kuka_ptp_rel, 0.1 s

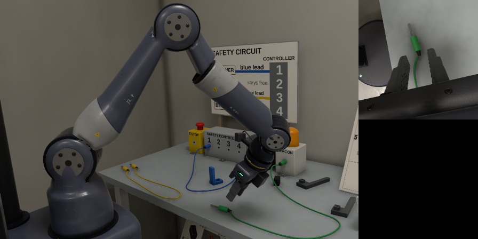R joints 39 48 86 26 70 -146, 425 -176 65, -2 54 -84, 100 5 1, 30. Torso joints 540. Base. Camera -250 -692 462, 67 71 -21, 72 -69 -7

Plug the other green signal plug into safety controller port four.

PTP_REL {A1 0.02, A2 -0.01, A3 0.22, A4 0.02, A5 -0.19, A6 -0.11}
